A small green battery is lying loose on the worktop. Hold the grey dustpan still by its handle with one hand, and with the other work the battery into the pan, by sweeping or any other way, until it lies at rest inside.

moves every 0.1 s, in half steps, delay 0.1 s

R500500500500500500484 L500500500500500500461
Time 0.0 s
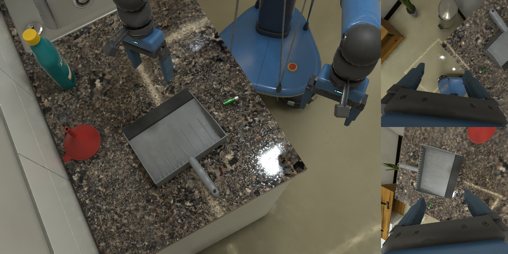C569 R460715366505596472416519551094e483692450 L563714333493598484410501544094e589688412

R507498504500508497500 L490496499496508502500
R518494500499522492500 L474494493492522503500
R530492499499536486500 L458492490487536502500
R538492501499546483500 L446490486483546504500
R543492502498550480500 L441488483479550503500
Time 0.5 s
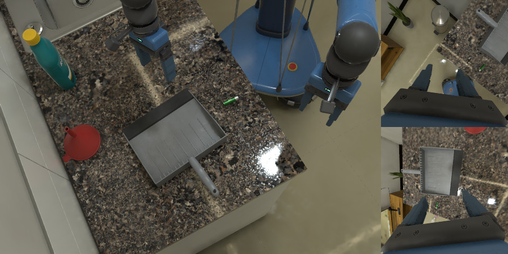C569 R465714366506595470430525567078e485693451 L556712331487597479421503562055e588688413

R543490502498550477500 L439488485476552503500
R543490502500550476500 L441488486475552502500
R544490504501552477500 L438488486473550501500
R543490502501552477500 L438488486472548499500
R541490501501550477500 L439488485472548499500
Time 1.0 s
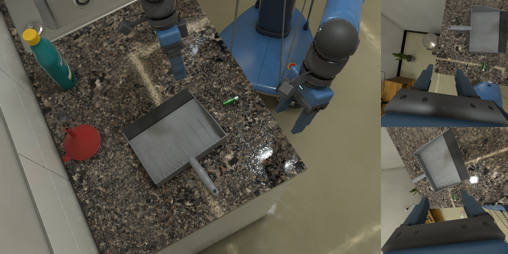C569 R477712367510593466476536590078e489696453 L539709327472590467459520589055e584688414

R544492501502550476500 L439488485471548497500
R544492501504550474500 L441486483467546495500
R543490502502550473500 L441486486466546494500
R543490502501550474500 L441488486466544494500
R543490502504550474500 L441486486464542493500
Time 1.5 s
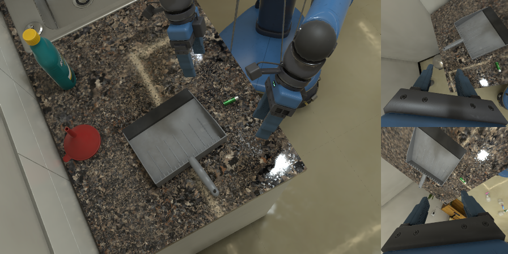C569 R489709367515591461529534590078e494698455 L522706322458580457502548587055e580687415

R543490502505550473500 L439486488462540492500
R543490502505548473500 L441484486461540490500
R543490502505548473500 L441486486459538489500
R541490501505548473500 L441486486459536489500
R541490501505544473500 L445486487459534489500
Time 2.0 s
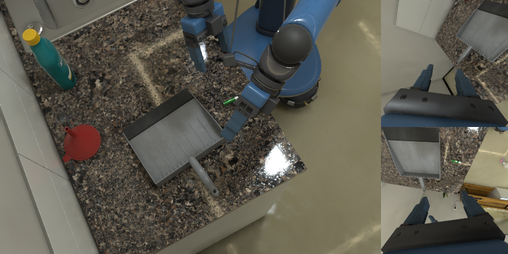C569 R501707367518588457574516566078e498700457 L505702318447567448537574557055e575685416

R536492502504538477500 L454488489464528490500
R527494502503532481500 L462490492471520491500
R517494502503520487500 L475492495481514494500
R507498501502508494500 L490496499
R503500500
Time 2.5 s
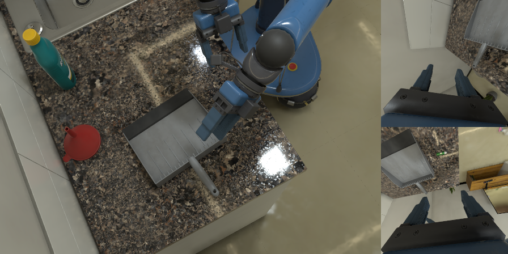C569 R508705368521587455591500542078e501701459 L495700316440557443552581527055e571683416

L500500500
hold
hold
R499502502 L502502501
R499510502e500510500 L502510501e502512501
R500520500e500522500 L500520500e500524500
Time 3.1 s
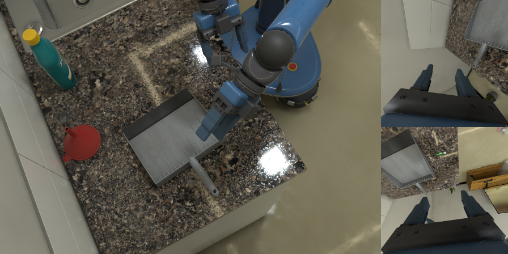C569 R508706367521587455591500542078e501701459 L495701316440556443551581527055e571683416

R500530500e500534500 L500530500e500534500
R500540500e500540500 L500540500e499540502
R500548500e500544503 L500548500e500544503
R500552500e500546506 L500552500e500544503
R502546501e500544503 L500546500e500544503
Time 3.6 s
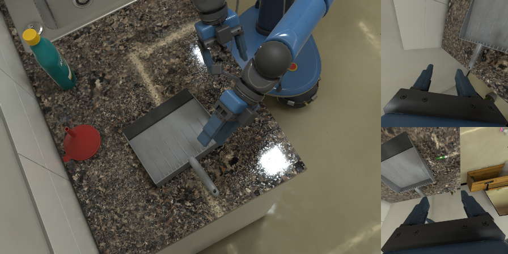C569 R508717367521587455591500542078e501711459 L495712316440557443551581527055e572692416

R502542501e502544501 L499542502e502544501
R500540500e500542500 L499540502e500544500
R500540500e500542500 L500540500e500544500
R500540500e500542500 L500542500e502544501
R500542500e500542500 L502542501e502544501
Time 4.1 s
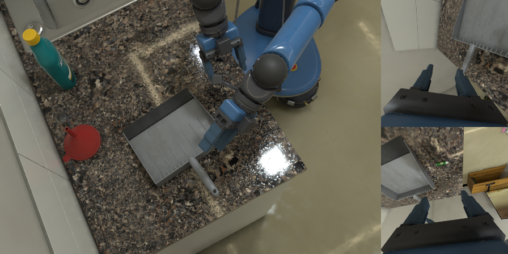C569 R508729367521587455591500542078e501723459 L495724316440556443551581527055e571704416

R500542500e499542502 L502542501e502544501
R500542503e499542502 L500540500e500542500
R500540503e500542500 L500540500e500542500
R500540500e500542500 L500540500e500542500
R500540500e500542500 L500542500e502542501
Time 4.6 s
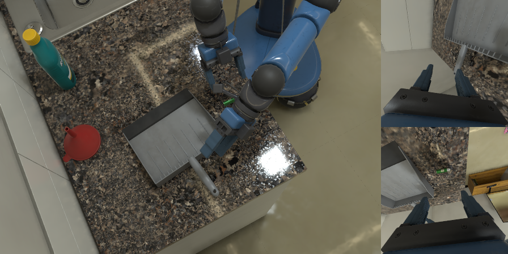C569 R508741368521587455591500542078e501735459 L495736316440556443551581527055e572716416

R500542500e500542500 L500540500e502542501
R500542500e500542500 L502542501e502544501
R500540500e500540500 L502540501e502542501
R502538501e500540500 L500538500e500540500
R502534501e500540497 L500534500e500540500
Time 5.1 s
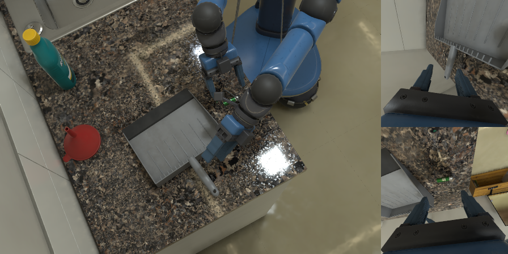C569 R508752367521587455591500542078e501746459 L495747316440557443551581527055e572728416

R500526500e500536494 L499526502e498540499
R500516500e500522494 L500516500e500526500
L500504500
hold
hold
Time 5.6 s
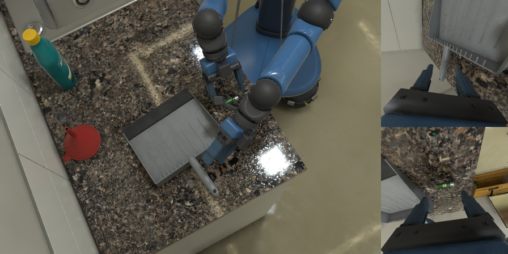C569 R508757367521587455591500542078e501754458 L495752315440556443551581527055e571735416

hold
hold
R501518496 L485516490
R503536490 L471528478497500500500
R506542487 L464532472
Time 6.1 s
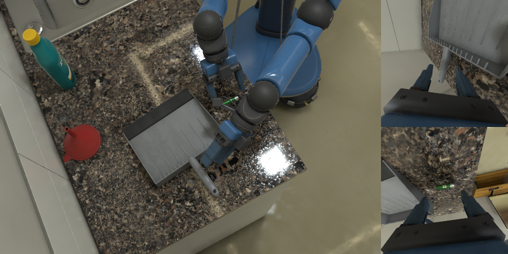C569 R508760367521587455591500542078e501754459 L493755314440556443551582527055e571734415

R506542487 L465532470
R505534491 L473526477
R504522493 L482518484
R503510497 L491508492
hold
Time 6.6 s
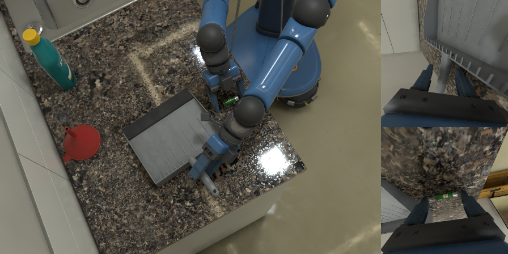C569 R510769364521587455591500542078e502755461 L485762308440556442551582526055e564720408

hold
R500500500500502500500
hold
hold
R500500500500500500460 L500498500500500500460
R500500503500500500460 L500498500500500500460
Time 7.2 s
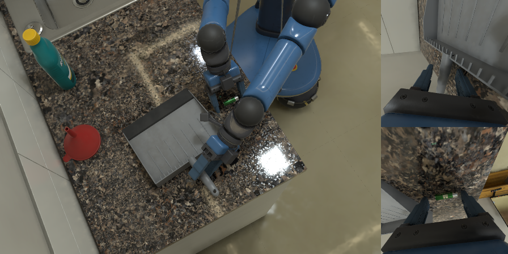C569 R510769364521587455591500541078e502755461 L485762308440556442551582526055e564719408

R500498503500500500460 L500500500500500500460
R500498500500500500460
R500500500500500500460 L500500500500500500460
R500500500500500500490
R500500500500500500490
R500500500500500500490
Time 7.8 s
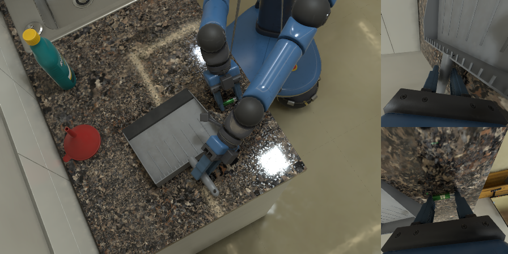C569 R510769364521587455591500541049e502756461 L485762307440556442551582526030e564718408

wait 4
R497472503497500500500
R496442507494502500500
R495416509490504499500
R494400510489504501500
R492394512489504501500
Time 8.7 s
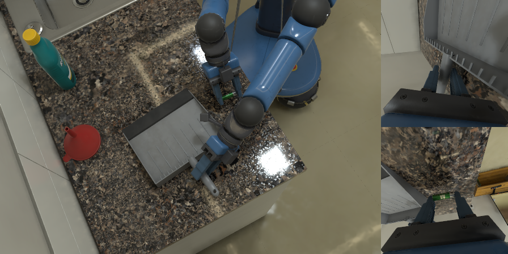C569 R509758365520584450592502540049e502754459 L485762307440556442551582526030e564719408

R489396509490506499500
R468414491494510498500
R445434469498516499500
R427464450504520498500 L499500502
R417488440507524498500
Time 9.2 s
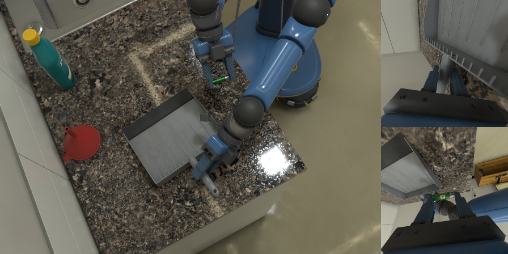C569 R502733364516581443595504531049e499746449 L485762308440556442551582526030e564719408

R413498436507524498500 L500500500
R413498436507524498500
R411498434506526500500
R413500436504526501500
R417512437504524501500
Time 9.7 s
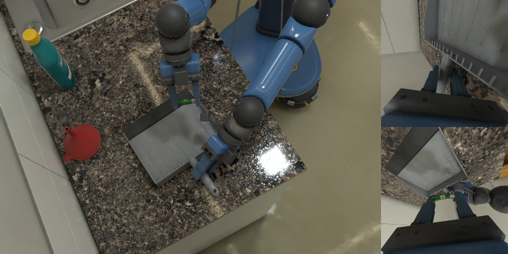C569 R478731346505584447600500509049e489732437 L485762308440555442551582526030e564719408

R425528441504522501500
R451560456503516500500
R479590472500508500500 L500500500
R494604482499504502500
R500602484
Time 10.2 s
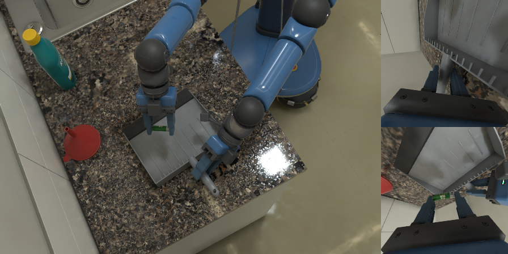C569 R462743333496587450600500492049e484724433 L485762308440555442551582526030e564719408

R502590486500502500500
R501576490
R501554493
R501536496
R501518498
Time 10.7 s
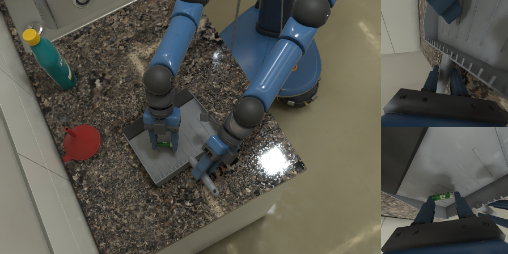C569 R461765329495587450600500491049e485727435 L485762308440555442551582526030e564719408

hold
hold
hold
R500500500500500500519
hold
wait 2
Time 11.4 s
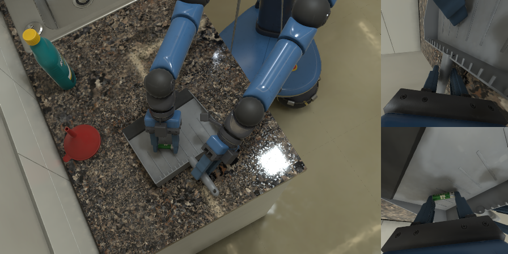C569 R461768329495586450600500491049e485727435 L485762308440555442551582526030e564719408

hold
hold
hold
hold
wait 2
R502486504
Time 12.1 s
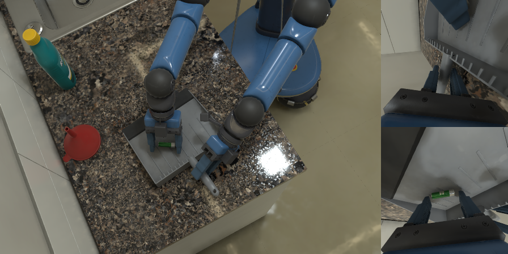C569 R461768329495586450600500491068e485727435 L485762308440555442551582526030e564719408

R502466513
R503444521
R502426528
R502420528
R502420528
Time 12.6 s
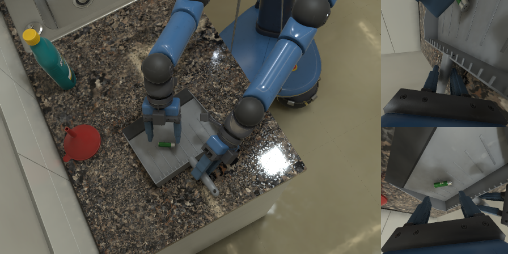C569 R462754334495586450600500491068e485729436 L485762307440555442551582526030e564719408

R503426527
R503440521
R502460513
R500482506
hold
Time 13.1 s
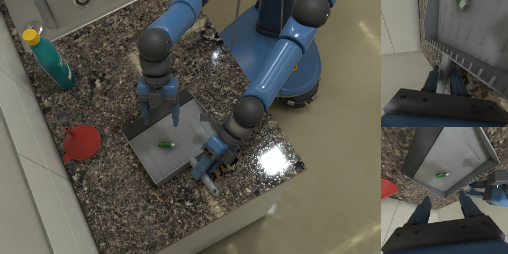C569 R463738339495586450600500491068e485728435 L485762308440555442551582526030e564719408

R500500500
hold
L502500501501500498531
hold
hold
hold
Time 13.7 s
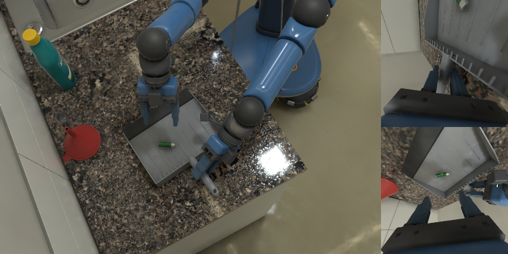C569 R462738339495586450600500491068e484728435 L485762308440555442551582526030e564720408

hold
hold
hold
hold
hold
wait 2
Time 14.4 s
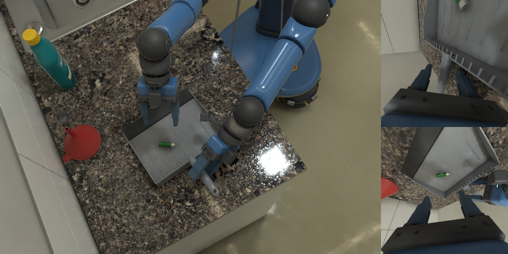C569 R462738339495586450600500491068e484728435 L485762308440556442551582526061e564719408

hold
L508492507
L521478518
L536468531
L549456542
L556452545
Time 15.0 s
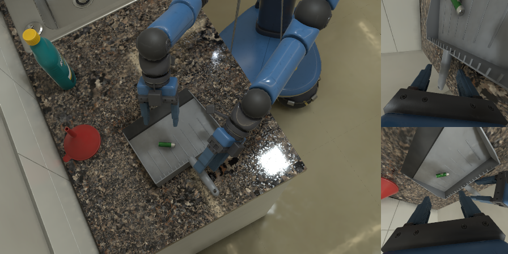C569 R462738339495586450600500491068e484728435 L491756313440556442551582526061e568729412

L554452544
L549456542
L539464534
L527474523
hold
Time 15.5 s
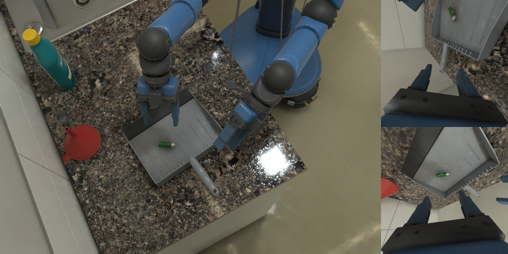C569 R462738339495586450600500491068e484728435 L504745324440556442551582526061e576743421

L503498503
hold
L500500500
hold
hold
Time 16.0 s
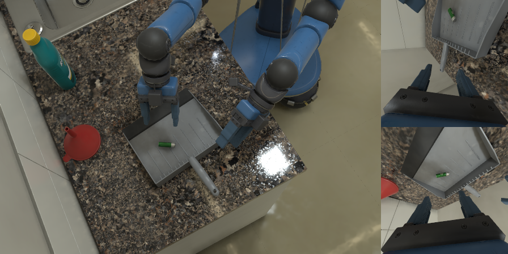C569 R462738339495586450600500491068e484728435 L505744324440556442551582526061e577744421

hold
hold
hold
hold
hold
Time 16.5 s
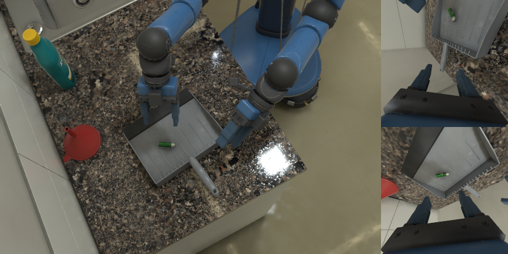C569 R462738339495586450600500491068e484728435 L505744324440556442551582526061e577744421

done
